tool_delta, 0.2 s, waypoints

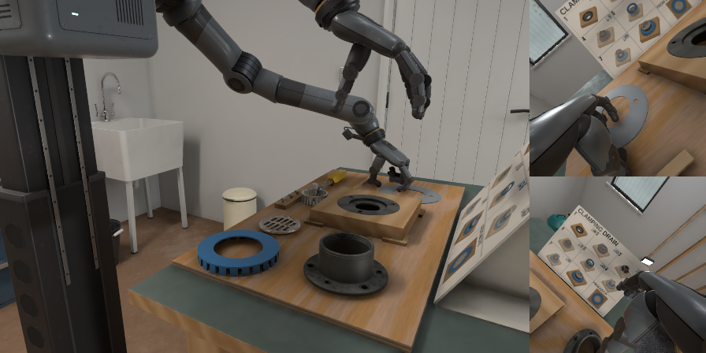R 167 47 554, 0 100 0, 91 0 -42, 96, tips 17 -13 122, 29 106 123, 6 107 125, -18 107 121. L 342 308 959, 0 100 -1, -79 1 61, 28, tips 17 -15 108, 27 -77 109, 6 -44 75, -13 -40 66. Base. Camera 319, 0 27 96, 100 0 0

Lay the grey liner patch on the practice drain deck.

R500501500t500500500 L500500500500500500493t500495500i499504500m500500501r500500499 B500500500
